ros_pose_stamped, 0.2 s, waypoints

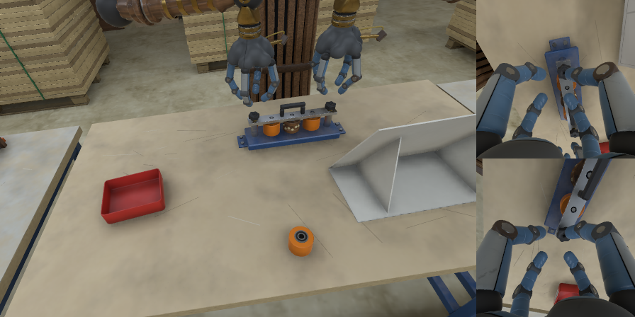R 561 -144 167, 0 0 -100, 96 -29 0, 52, tips 0 -36 178, 36 0 179, 0 36 179, -36 0 179. L 528 105 167, 0 0 -100, 75 67 0, 51, tips 0 35 179, 35 0 179, 0 -36 179, -35 0 179. Base. Camera 1305 -145 612, -72 -6 -69, -1 100 -8
right_pose: {position: {x: 0.5607, y: -0.1439, z: 0.1669}, orientation: {x: 0.804, y: 0.594, z: 0.000, w: 0.002}}
right_gripper: {position: 0.0519}
right_thumb: {thumb_x: 0.0000, thumb_y: -0.0359, thumb_z: 0.1785}
right_index: {index_x: 0.0356, index_y: 0.0000, index_z: 0.1788}
right_middle: {middle_x: 0.0000, middle_y: 0.0356, middle_z: 0.1788}
right_ring: {ring_x: -0.0356, ring_y: 0.0000, ring_z: 0.1788}
left_pose: {position: {x: 0.5284, y: 0.1047, z: 0.1674}, orientation: {x: -0.409, y: -0.913, z: 0.000, w: 0.001}}
left_gripper: {position: 0.0514}
left_thumb: {thumb_x: 0.0000, thumb_y: 0.0355, thumb_z: 0.1788}
left_index: {index_x: 0.0354, index_y: 0.0000, index_z: 0.1786}
left_middle: {middle_x: 0.0000, middle_y: -0.0355, middle_z: 0.1787}
left_ring: {ring_x: -0.0355, ring_y: 0.0000, ring_z: 0.1786}
base: {forward: 0.0000, left: 0.0000, turn_left: 0.000}

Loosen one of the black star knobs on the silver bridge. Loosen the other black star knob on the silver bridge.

right_pose: {position: {x: 0.5604, y: -0.1438, z: 0.1671}, orientation: {x: 0.804, y: 0.594, z: 0.001, w: 0.002}}
right_gripper: {position: 0.0524}
right_thumb: {thumb_x: 0.0000, thumb_y: -0.0360, thumb_z: 0.1785}
right_index: {index_x: 0.0360, index_y: 0.0000, index_z: 0.1785}
right_middle: {middle_x: 0.0000, middle_y: 0.0360, middle_z: 0.1785}
right_ring: {ring_x: -0.0360, ring_y: 0.0000, ring_z: 0.1785}
left_pose: {position: {x: 0.5279, y: 0.1047, z: 0.1676}, orientation: {x: -0.409, y: -0.913, z: -0.001, w: 0.000}}
left_gripper: {position: 0.0515}
left_thumb: {thumb_x: 0.0000, thumb_y: 0.0362, thumb_z: 0.1789}
left_index: {index_x: 0.0358, index_y: 0.0000, index_z: 0.1788}
left_middle: {middle_x: 0.0000, middle_y: -0.0359, middle_z: 0.1788}
left_ring: {ring_x: -0.0359, ring_y: 0.0000, ring_z: 0.1788}
base: {forward: 0.0148, left: 0.0020, turn_left: 0.000}
